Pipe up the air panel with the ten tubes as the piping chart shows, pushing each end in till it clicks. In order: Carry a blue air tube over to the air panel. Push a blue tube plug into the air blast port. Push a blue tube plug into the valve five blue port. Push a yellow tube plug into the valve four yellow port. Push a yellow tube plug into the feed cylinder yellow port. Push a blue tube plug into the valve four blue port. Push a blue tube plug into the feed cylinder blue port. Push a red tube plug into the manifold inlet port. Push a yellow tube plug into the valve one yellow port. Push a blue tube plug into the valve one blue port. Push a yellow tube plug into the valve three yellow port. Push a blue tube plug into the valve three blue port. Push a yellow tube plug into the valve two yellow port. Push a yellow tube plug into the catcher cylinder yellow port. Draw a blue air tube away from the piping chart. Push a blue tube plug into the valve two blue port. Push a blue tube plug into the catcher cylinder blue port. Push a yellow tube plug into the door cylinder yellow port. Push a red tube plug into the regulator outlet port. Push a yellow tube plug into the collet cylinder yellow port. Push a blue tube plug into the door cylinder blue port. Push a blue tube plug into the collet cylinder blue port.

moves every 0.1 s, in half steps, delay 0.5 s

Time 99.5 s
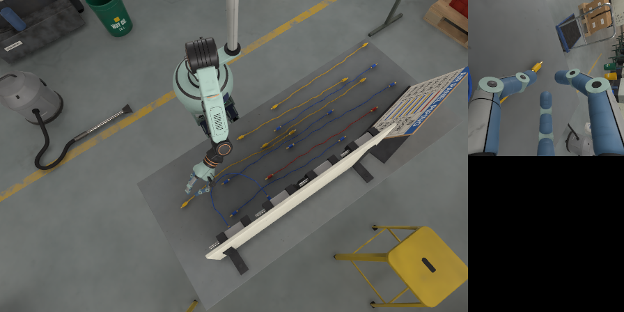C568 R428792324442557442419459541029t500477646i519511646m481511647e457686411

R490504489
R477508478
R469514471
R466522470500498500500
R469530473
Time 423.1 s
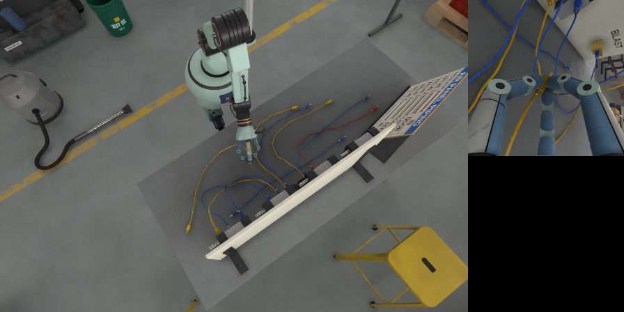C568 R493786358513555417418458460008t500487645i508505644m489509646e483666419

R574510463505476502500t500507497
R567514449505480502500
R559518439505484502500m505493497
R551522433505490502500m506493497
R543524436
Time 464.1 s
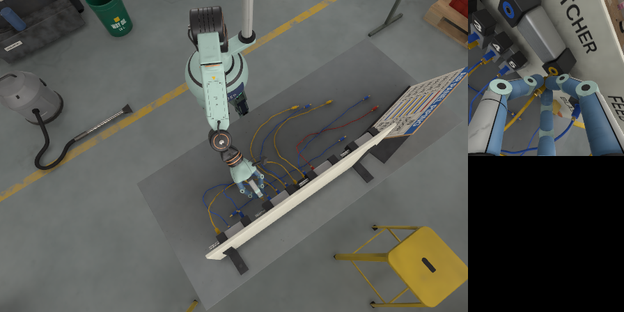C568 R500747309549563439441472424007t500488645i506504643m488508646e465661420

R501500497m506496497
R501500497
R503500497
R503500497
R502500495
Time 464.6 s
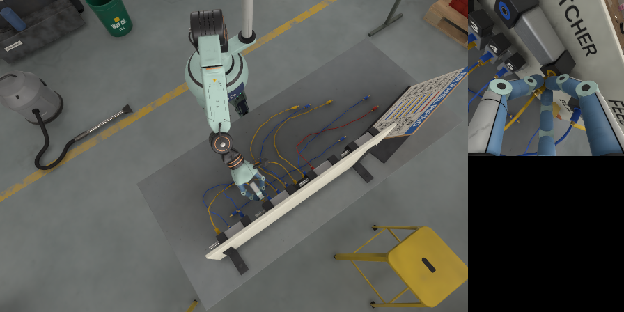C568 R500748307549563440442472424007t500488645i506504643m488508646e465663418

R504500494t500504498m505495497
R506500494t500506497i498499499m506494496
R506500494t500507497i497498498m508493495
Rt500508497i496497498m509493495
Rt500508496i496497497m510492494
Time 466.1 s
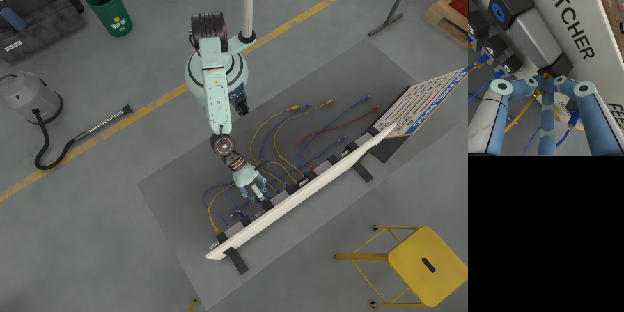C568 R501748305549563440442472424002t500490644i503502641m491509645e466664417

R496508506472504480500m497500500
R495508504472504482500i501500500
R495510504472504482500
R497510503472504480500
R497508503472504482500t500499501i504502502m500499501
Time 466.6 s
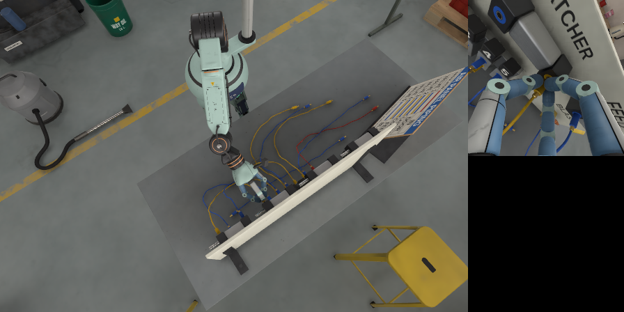C568 R501749306552553433439469427008t500486645i505504642m488511645e466664417

R496508506475504483500t500498501i505503502m499499501
R498508505478504485500
R499506503486502490500t500498501i504503502
Rt500498501i504502502m499500500
Rt500498501i504502502
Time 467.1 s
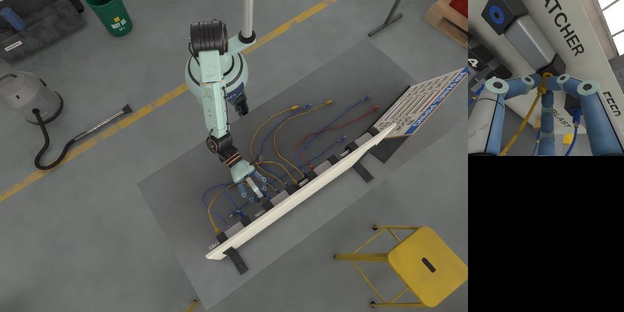C568 R500750307556526422431463438011t500485645i507504642m486511645e465668413

Ri503502502m499500501
Rt500504500i498499501m503497500
Rm503497500
R500502500t500505500i496497500m504497500
Rt500504500i496497500m504498500
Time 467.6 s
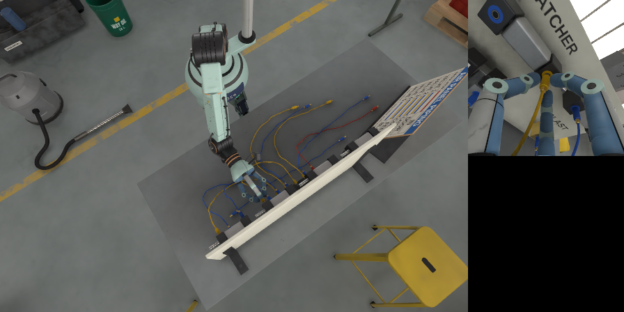C568 R500751308556510418426461445018t500482646i513508645m485510646e465673407

Rt500502500i496497500m504497500
R501498497t500499500i496498500m499500500
R501498496t500505498i494497497m506496497
R504498492t500516492i483491488m519489488
R507500489t500521489i479488484m525486483
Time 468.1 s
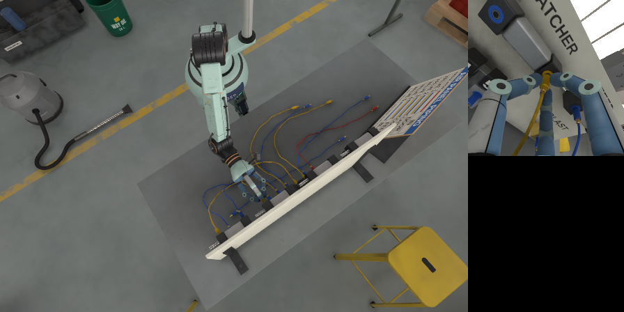C568 R500751308556510418426461445012t500486647i512507647m487508647e465673407

R510500486t500520488i479488484m525486482
R511500483t500522486i477486481m527484479
R511500483t500524485i474485478m529482476
R511502483t500524484i473484477m530482475
R510502486
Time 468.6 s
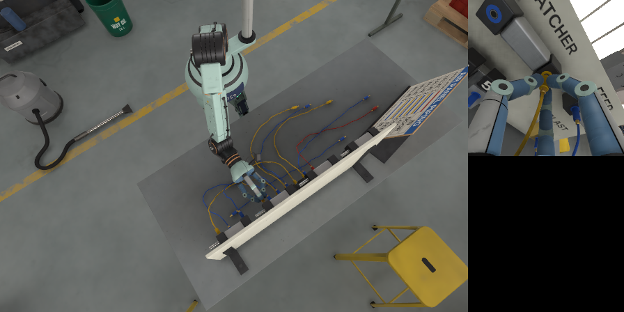C568 R500751307556510418426461445007t500488646i508505646m489507646e465673407

hold
hold
R501502497
R498502505t500519489i479488484m523485483
R498502505t500507497i492495496m509495496
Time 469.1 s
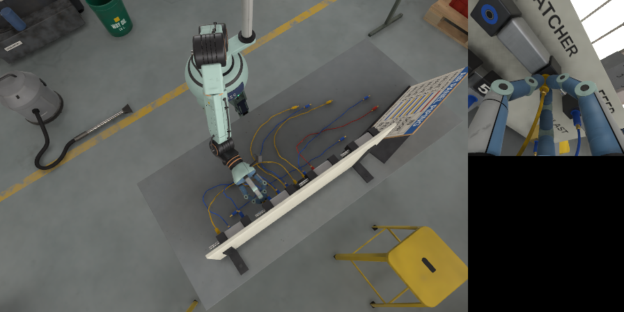C568 R501751305556510418426461444006t500489646i508504645m489507646e465674406

Rt500499500i501500500m499500500
Rt500497500i502501500m498501500
hold
Rm499500499
hold
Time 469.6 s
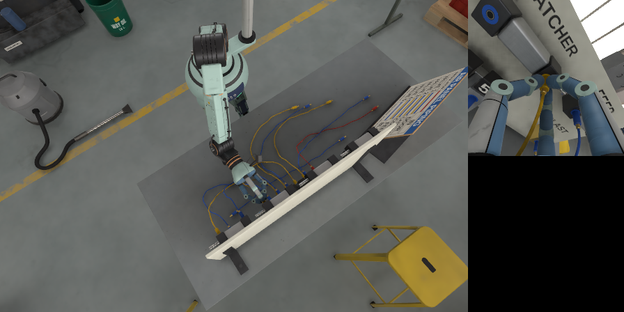C568 R501751306556510418426461445006t500489646i508504645m489507646e465674407

Ri499500499
R497498503t500495500i505503499m495502500
R487500517t500493501i509505500m494503501
R473500537503500503500i509505501
R459494559506500506500t500496500
R454486574510498509500t500498500
R461476582516494516500
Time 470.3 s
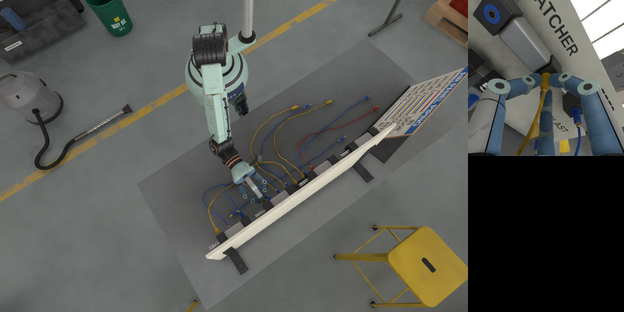C568 R501751306556510418426461445012t500485646i511506646m487508646e465674407

R475466579523488522500
R492462575524482526500
R508464569522480526500
R525472565519476523500
R539480563516472522500
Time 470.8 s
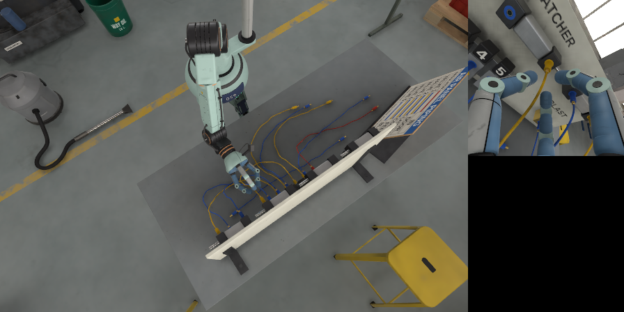C568 R493750318556516419428461443028t500478646i520511646m481511647e461666414

R550488559511468519500
R560496555508464516500
R569504552505462513500
R575506550501462510500
R578512547503462508500
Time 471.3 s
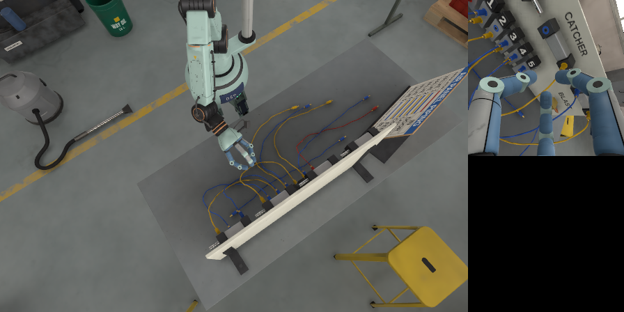C568 R492742339561542433447459426029t500478646i520511646m481511647e460650437

R579516544503462508500
R580518542502460506500
R582522541502460506500
R581526537501462504500
R583530537501462504500
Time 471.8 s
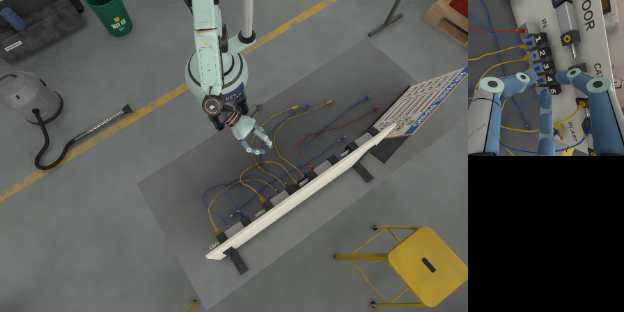C568 R509742354571555456478458412029t500478646i520511646m481511647e463647443

R586534533503462503500
R587540531503462501500
R588546526500462500500
R589550524500462500500
R588556522502464499500
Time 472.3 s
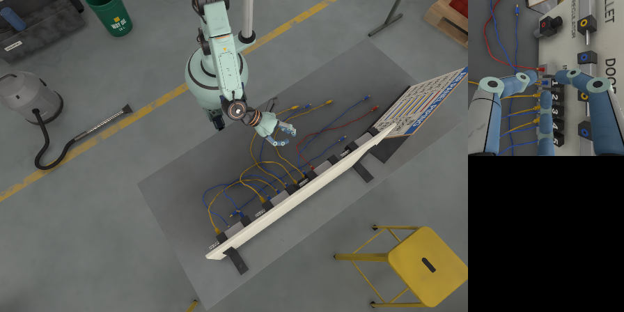C568 R532747366578560484513459410029t500478646i520511646m481511647e470651437

R585564519502464499500
R581570514499468498500
R578576511499470496500
R568580508501474496500
R561588506501478497500
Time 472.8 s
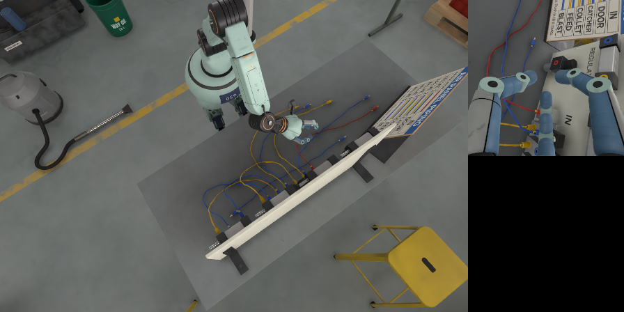C568 R556759374577562513545461420029t500478646i520511646m481511647e482661425

R550588504501484497500
R539586501501488496500
R527572499501492496500
R518552498
R509526501500500500500
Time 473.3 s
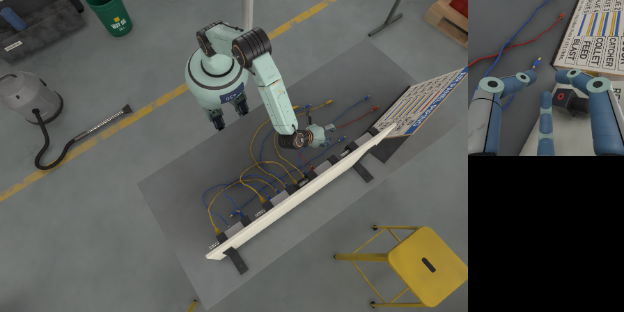C568 R577778379571561536567461437029t500478646i520511646m481511647e499683412

R503508501500500500500
hold
hold
R513504506
R528506513
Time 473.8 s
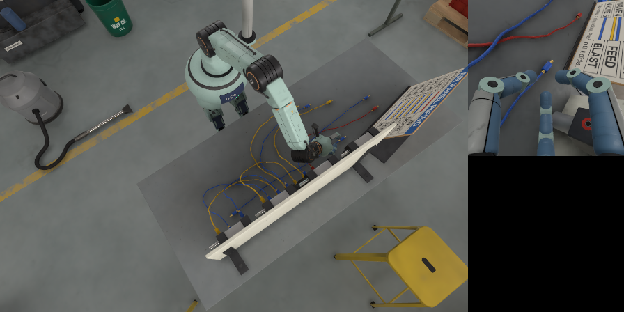C568 R587798379567559545572460444029t500478646i520511646m481511647e508705405

R541512520
R546520522500502500500
R541528520
R531530517
R519530510
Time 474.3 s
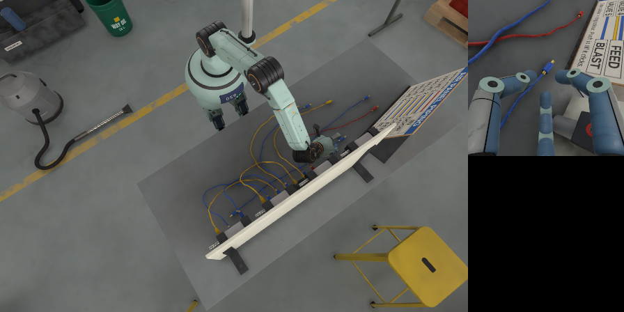C568 R590800380567559545573460444029t500478646i520511646m481511647e509706405

R508526504t500506500i496498501m505497500
R503520501t500510501i491495501m509494501
R502518499i490494500
R502516499t500497501i497498498m500496499
R502516499t500498499i496498496m502493495
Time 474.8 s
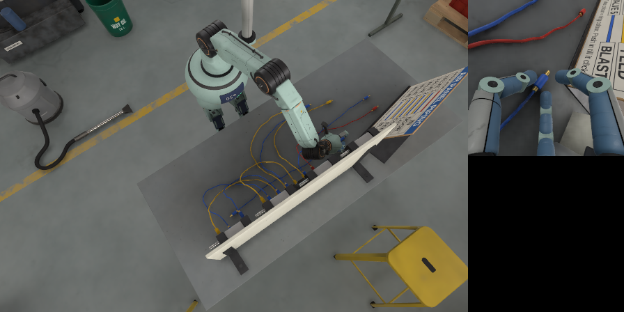C568 R600806385567559545572460444029t500478646i520511646m481511647e515712408

Rt500501498i494497495m506490493
hold
R501510497t500502500i495497498m507490496
R501508497
hold
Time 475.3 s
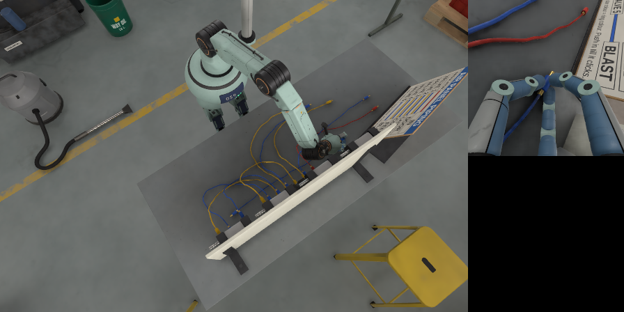C568 R600808386568558545572460444010t500490644i512507646m490512647e516715408

R501506497
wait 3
R502502499
R502496499
R500488500
R498480501i501501500m504492496
R496466499t500503498i504502502m501494498
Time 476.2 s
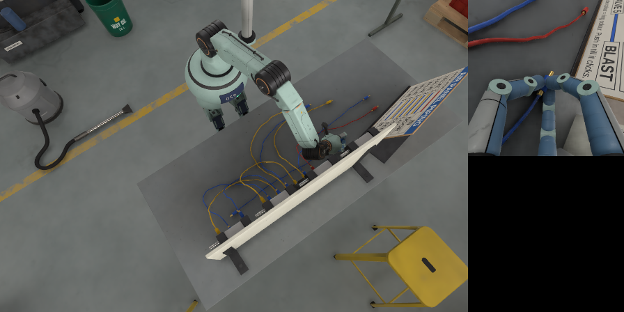C568 R600808386568558545572460444006t500489644i508504643m491511646e516715408

R493456498
R494452496t500501499i503502501m499496499
R495458498
R496474499i501501500m500497499
R497492499t500503499m502497499
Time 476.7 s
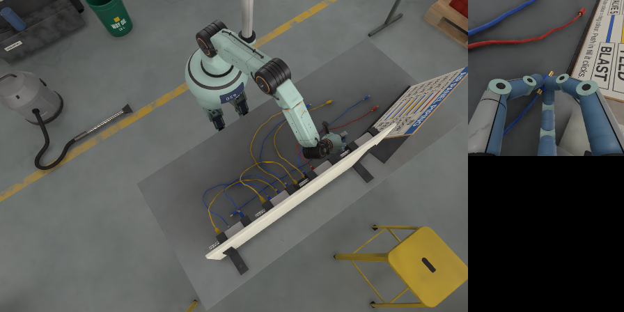C568 R600805386568559544572460443006t500487645i507503642m491510645e516712408

hold
hold
R504478511502500495500
R508454523506502492500
R511430532508502487500
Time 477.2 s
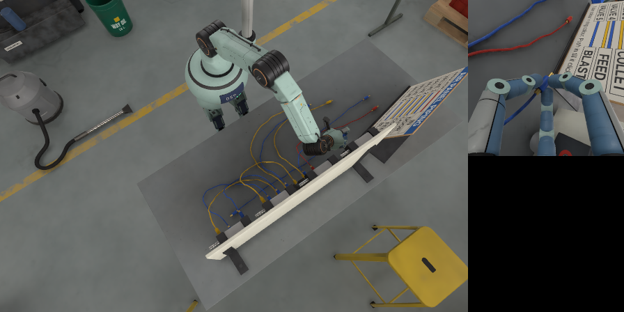C568 R599795385568559544572460443011t500486645i510506644m488509646e514704410

R513418536511500483500
R516410533511500483500m503498499
R519406529511502483500t500503499i499499500
R519402525511504483500t500502499i500500501
R518400521510504486500
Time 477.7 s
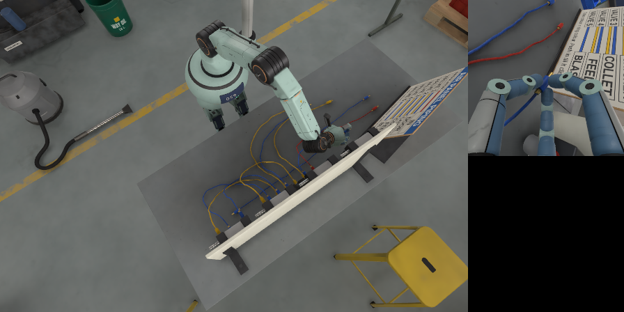C568 R600788388571555545570458442011t500487645i511506644m488509646e513700411

R519400517510504486500
R520402514510504486500i499500500
R520400514507504485500t500503499
R518400515507506485500
R516398516509508484500
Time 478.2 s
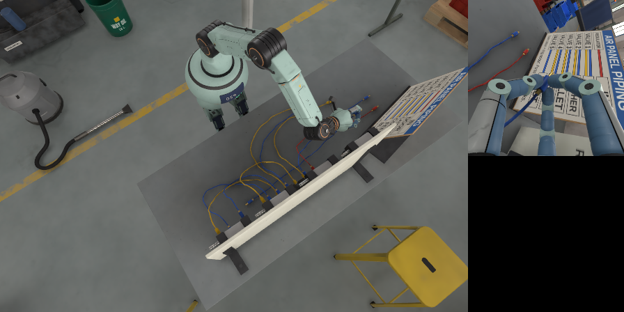C568 R605762396579539548561454436010t500487645i510506644m489510646e510687417

R516398516509508484500
R515398518509506484500
R515400518507506485500
R514400516507508485500
R514398514507508485500
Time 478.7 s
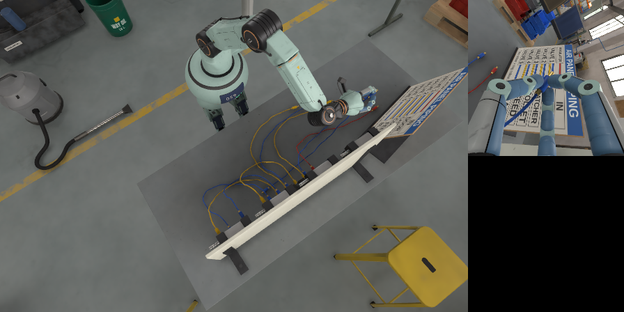C568 R610734401585524546552451430010t500487645i510506645m489510646e506675424

R515398512507506485500
R516400509505506485500
R517400505505506485500
R516398503506508487500
R515398505504508488500
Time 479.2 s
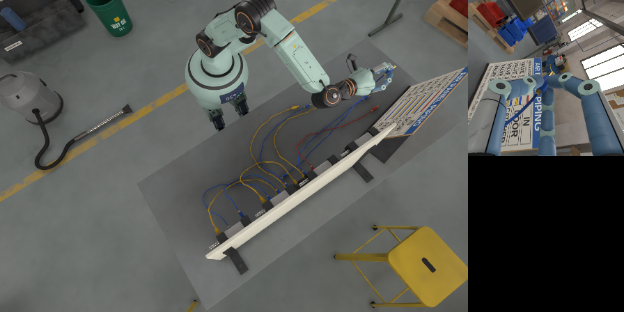C568 R614706405591508541540450423010t500487645i510506645m489510646e502665433

R512398511502508489500
R506400517503508490500
R501402527503510490500
R491412548502514493500
R481424566502516495500
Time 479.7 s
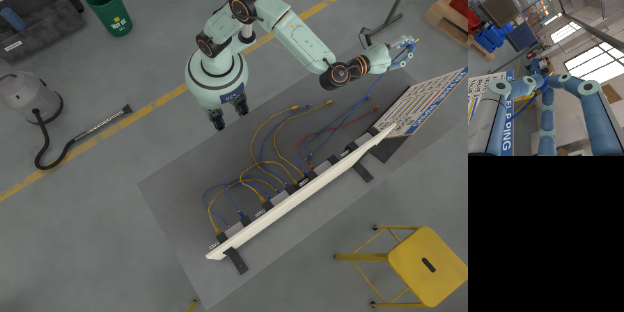C568 R618678407593495536529450418010t500487645i510506645m489510646e498659439

R470442578501516497500
R469460581499516498500t500501500i498499499m504495498
R473474567498514501500t500501500i497498498m504495497
R479484550499510503500t500500502i499500502m500498501
R490494527t500498501i501501501m499500501
